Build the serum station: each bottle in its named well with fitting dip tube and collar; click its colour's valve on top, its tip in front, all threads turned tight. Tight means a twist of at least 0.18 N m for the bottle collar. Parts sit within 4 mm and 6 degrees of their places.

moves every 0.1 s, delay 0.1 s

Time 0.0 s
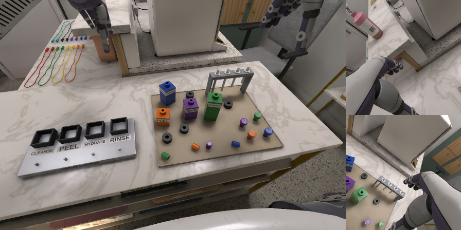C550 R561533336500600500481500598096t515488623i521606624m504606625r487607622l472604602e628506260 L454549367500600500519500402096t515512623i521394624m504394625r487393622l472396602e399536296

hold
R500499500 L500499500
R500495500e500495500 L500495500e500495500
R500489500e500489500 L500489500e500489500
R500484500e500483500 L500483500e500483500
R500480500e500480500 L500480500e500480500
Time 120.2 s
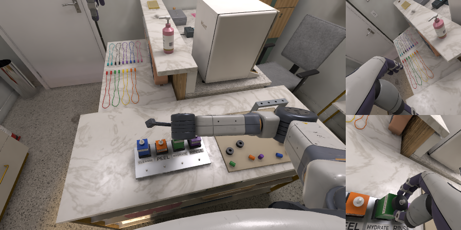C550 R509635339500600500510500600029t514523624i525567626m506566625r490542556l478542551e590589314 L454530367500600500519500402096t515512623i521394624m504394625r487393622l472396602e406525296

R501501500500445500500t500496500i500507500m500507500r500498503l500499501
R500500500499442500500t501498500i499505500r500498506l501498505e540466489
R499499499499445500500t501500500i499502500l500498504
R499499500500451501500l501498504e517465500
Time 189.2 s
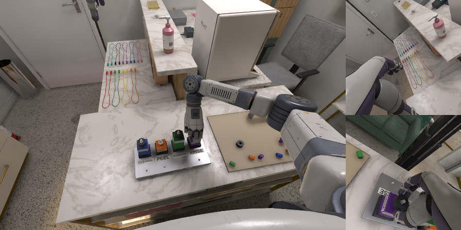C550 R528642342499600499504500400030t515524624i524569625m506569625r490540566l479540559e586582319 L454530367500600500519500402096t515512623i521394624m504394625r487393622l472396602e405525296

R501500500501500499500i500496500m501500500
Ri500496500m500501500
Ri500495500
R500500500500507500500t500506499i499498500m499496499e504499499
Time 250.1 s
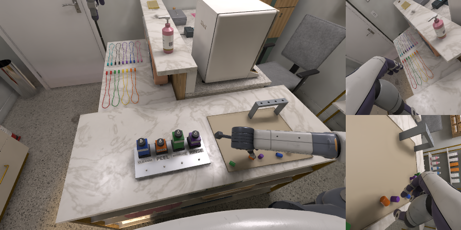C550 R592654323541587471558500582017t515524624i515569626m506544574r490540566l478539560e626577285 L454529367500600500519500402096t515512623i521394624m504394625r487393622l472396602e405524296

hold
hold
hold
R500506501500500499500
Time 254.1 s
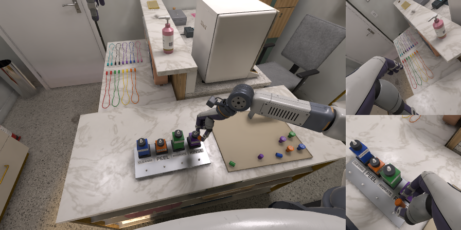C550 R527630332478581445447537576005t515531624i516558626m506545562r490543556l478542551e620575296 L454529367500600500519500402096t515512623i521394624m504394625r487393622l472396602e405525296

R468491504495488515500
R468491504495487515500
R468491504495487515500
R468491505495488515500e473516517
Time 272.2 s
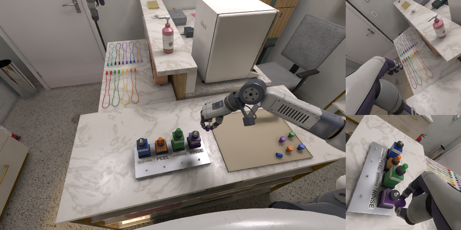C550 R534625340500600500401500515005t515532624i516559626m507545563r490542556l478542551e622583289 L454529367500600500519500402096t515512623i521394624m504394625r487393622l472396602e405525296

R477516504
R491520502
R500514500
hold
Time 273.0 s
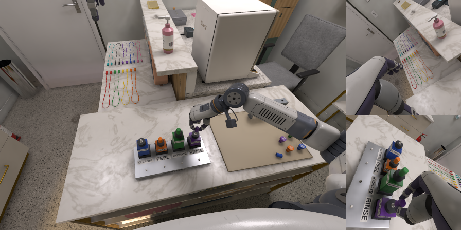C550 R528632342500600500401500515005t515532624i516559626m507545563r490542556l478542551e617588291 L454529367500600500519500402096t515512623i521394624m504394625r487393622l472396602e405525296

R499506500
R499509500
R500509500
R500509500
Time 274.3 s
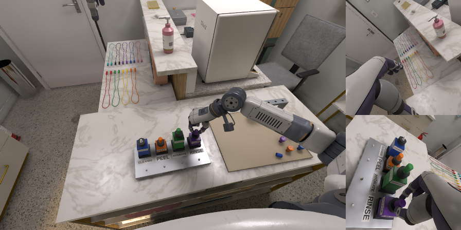C550 R528637342501600500401501515008t515530624i516561626m507545563r490542556l478542551e616590291 L454529367500600500519500402096t515512623i521394624m504394625r487393622l472396602e405525296

R500482500i499510499m500499505r500497503l500498505
R500479500t500497500i499506500m500499504r500499506l500499504
R500483500i500501500m500499507l501498504
R500490500i500499500m500500506r500499503l501499504
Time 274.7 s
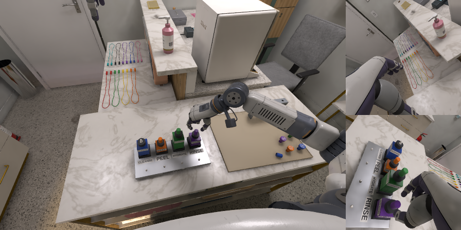C550 R528630342501600500401501515018t515524624i515570626m507543569r490540561l478540555e617588292 L454529367500600500519500402096t515512623i521394624m504394625r487393622l472396602e405525296

Rm500500502r500500502l501499504
Rm499500502r500500502
Rm499500502r500500502
Rr500500502l500500501 B500499500
Rr500500502 B500492500
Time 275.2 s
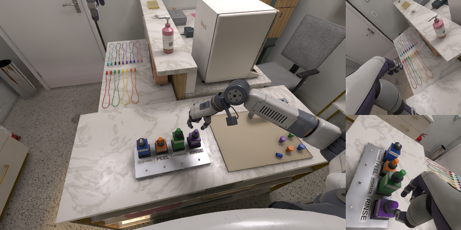C550 R528629342501600500401501515017t515524624i515570625m506543573r490540564l479539559e617587292 L454529367500600500519500402096t515512623i521394624m504394625r487393622l472396602e405525296

B500480500
B500464501
B500451501
B500442500
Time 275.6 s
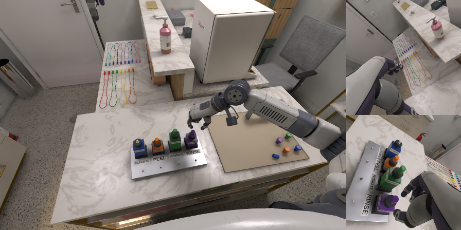C550 R529629342501600500401501515017t515524624i515570625m506543574r490540566l479539559e619587292 L454529367501600500519500402096t515512623i521394624m504394625r487393622l472396602e407525297

B500438500
B500438501
B500441501
B500449501
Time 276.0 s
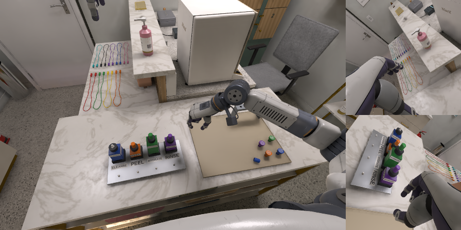C550 R528629342500600500401500515017t515524624i515570625m506543574r490540566l479539559e619587293 L454529367500600500519500402096t515512623i521394624m504394625r487393622l472396602e407525297

B499461500
B499476500
B500491500
hold
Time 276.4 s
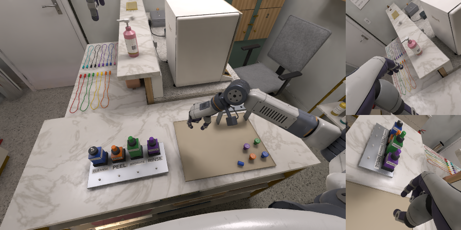C550 R527629342500600500401500515017t515524624i515570625m506543574r490540566l479539559e615587292 L454529367499600500519500402096t515512623i521394624m504394625r487393622l472396602e403525296

hold
hold
hold
hold
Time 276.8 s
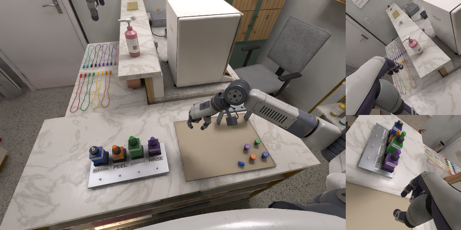C550 R528629342501600500401501515017t515524624i515570625m506543574r490540566l479539559e618587292 L454530367500600500519500402096t515512623i521394624m504394625r487393622l472396602e406525296

hold
hold
hold
hold
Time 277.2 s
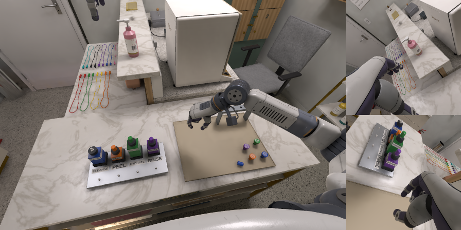C550 R528629342501600500401501515017t515524624i515570625m506543574r490540566l479539559e617587292 L454529367500600500519500402096t515512623i521394624m504394625r487393622l472396602e405525296

R502499499500499500500
R507493497501496501500
R512489494503492502500
R518494490505487503500
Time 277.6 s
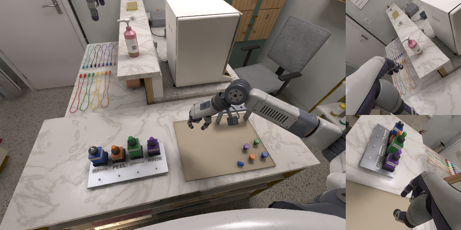C550 R529627341500600501401500511017t515524624i515570625m506543574r490540566l479539559e619585290 L454529367500600500519500402096t515512623i521394624m504394625r487393622l472396602e405525296

R522504488506484504500
R524510487506483504500
R525511488506483504500
R525512488506483503500
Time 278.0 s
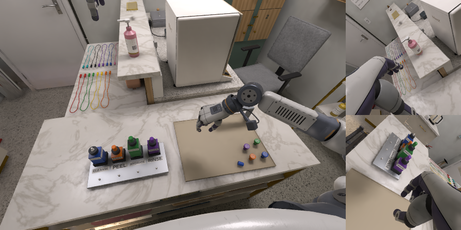C550 R538629336493599509401494489017t515524624i515570625m506543574r490540566l479539559e626580283 L454529367500600500519500402096t515512623i521394624m504394625r487393622l472396602e405525297

R525512487506482503500
R524512487507482504500
R524511487507482504500
R525511487506483504500
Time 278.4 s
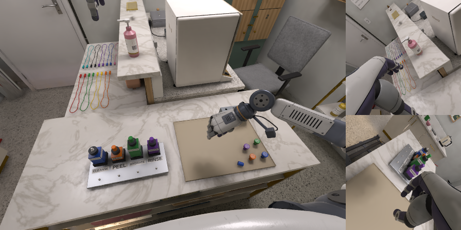C550 R547633332486598515406492467017t515524624i515570625m506543574r490540566l479539559e630576278 L454529367500600500519500402096t515512623i521394624m504394625r487393622l472396602e405525296

R525511487506483504500
R525512488506482504500
R525512488507482503500
R524512488506482503500
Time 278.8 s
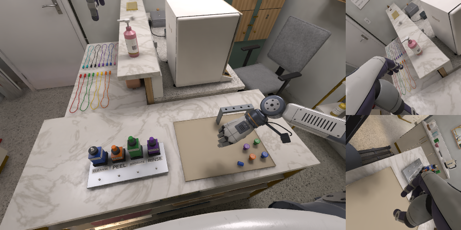C550 R558638326475595519419491442017t515524624i515570625m506543574r490540566l479539559e634570272 L454529367500600500519500402096t515512623i521394624m504394625r487393622l472396602e405525296

R525511488506482504500
R525511488506482504500
R525512488507483504500
R525512488507483503500
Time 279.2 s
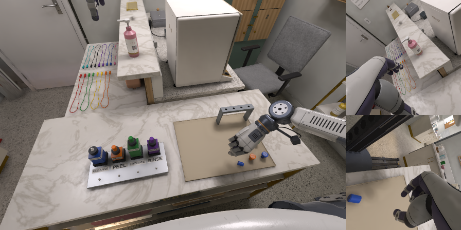C550 R566642321466592521435493425017t515524624i515570625m506543574r490540566l479539559e636567270 L454529367500600500519500402096t515512623i521394624m504394625r487393622l472396602e405525296

R524513488506483503500
R524518489506483503500
R521525489505484503500
R514527493503490502500
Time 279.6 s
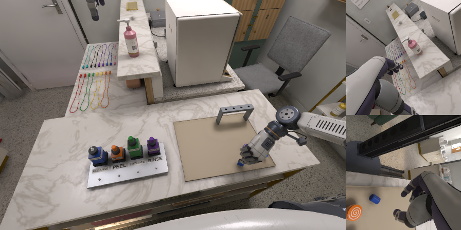C550 R577649316456588520457499410017t515524624i515570625m506543574r490540566l479539559e636566268 L454529367500600500519500402096t515512623i521394624m504394625r487393622l472396602e405525296

R506525497501496501500
R501516500501499500500
hold
hold
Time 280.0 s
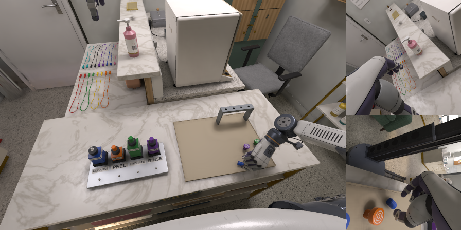C550 R579657314453586518463500407017t515524624i515570625m506543574r490540566l479539559e635571268 L454529367500600500519500402096t515512623i521394624m504394625r487393622l472396602e405525296

hold
R500506501
R500512502499500499500t500505500i500495500
R500515502
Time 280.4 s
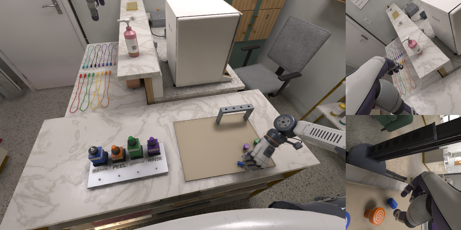C550 R579659315453586519463500407017t515524624i515570625m506543574r490540566l479539559e634573268 L454529367500600500519500402096t515512623i521394624m504394625r487393622l472396602e405525297

R500513501i500495500
R500508500t500504500i500495500
R500503500i500495500
Rt499504500i500495500
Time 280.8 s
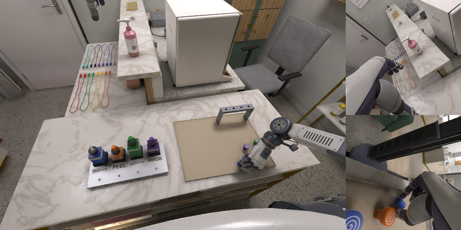C550 R579663315454587518464500407008t515530624i515564626m506543574r490540566l479539559e633577269 L454529367500600500519500402096t515512623i521394624m504394625r487393622l472396602e405525296

Rt500504500i501494500
Rt500501500i500498500
Rt501506498i501493497m500500499r500501499l500500499
Rt501512496i502487495m501500497r500500497l501500497
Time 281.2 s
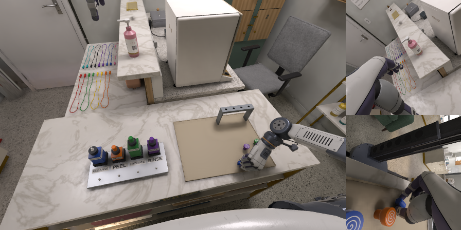C550 R579663315454587518464500407006t515532625i516561626m506543574r490540566l479539559e633577269 L454529367500600500519500402096t515512623i521394624m504394625r487393622l472396602e405525296

Rt502516494i503485494
R500498500m500500497r500500497l501501497
R499490500i502485495m500500497r500500497l501500497
R497481500m500500497r500500497
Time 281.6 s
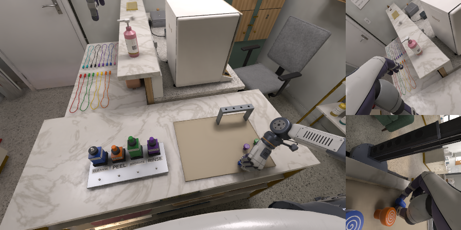C550 R579663315454587518463500407004t515533624i516560625m507544571r490540563l479539556e633576269 L454529367500600500519500402096t515512623i521394624m504394625r487393622l472396602e405525296

R493475500m500500497r500500497l500500498
R489473500
R488477500t502514496m500500497r500501497l500501498
R490483501
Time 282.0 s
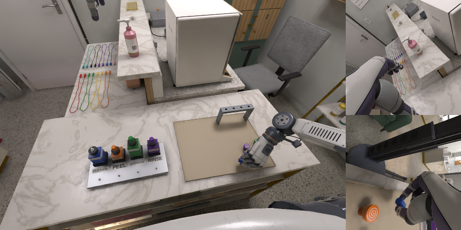C550 R576653315454587518463500407004t515533624i516560625m507544567r491540559l479539554e635569269 L454529367500600500519500402096t515512623i521394624m504394625r487393622l472396602e405525296

hold
R499497501t501515495m500500497r499501499l500501499
R500500500
hold
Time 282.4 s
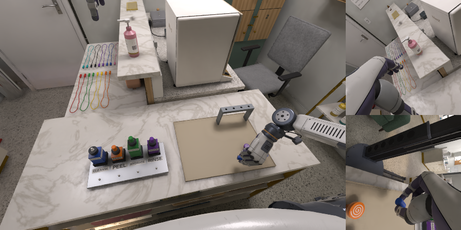C550 R574650315454587518463500407004t515533624i516560625m507544564r490541557l479541552e636568269 L454529367500600500519500402096t515512623i521394624m504394625r487393622l472396602e405525296

Rm500501499r500501499l500501499 B500501500
B500508500
B500521500
B501536499
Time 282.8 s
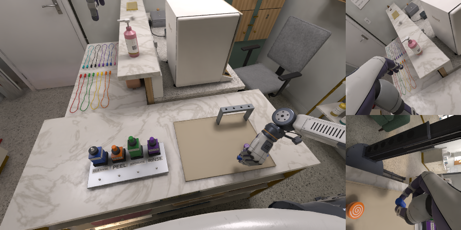C550 R574650315454587518463500407004t515533624i516560625m507545563r490542556l478542551e633569268 L454529367500600500519500402096t515512623i521394624m504394625r487393622l472396602e402525296

B501548499
B500558499
B500563499
B500564499
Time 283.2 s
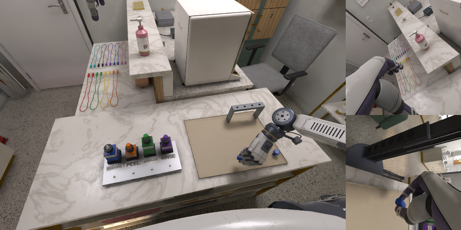C550 R574650315454587518463500407004t515533624i516560625m507545563r490542556l478542551e635569268 L454529367500600500519500402096t515512623i521394624m504394625r487393622l472396602e405525296

B500560499
B500552499
B501540499
B500525499
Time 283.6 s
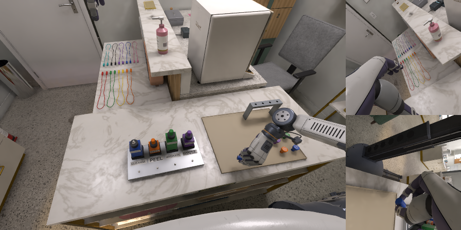C550 R575649315454587518463500407004t515533624i516560625m507545563r490542556l478542551e635569269 L454529367500600500519500402096t515512623i521394624m504394625r487393622l472396602e404525297

B500511500
hold
hold
R501501500500500501500
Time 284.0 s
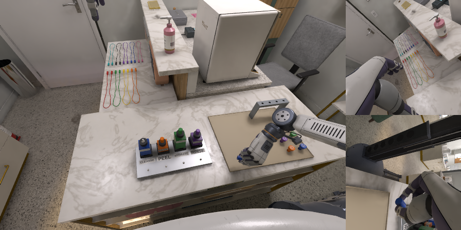C550 R574650315454587518463500407004t515533624i516560625m507545563r490542556l478542551e636569269 L454529367500600500519500402096t515512623i521394624m504394625r487393622l472396602e405525297

R499499500
hold
hold
hold
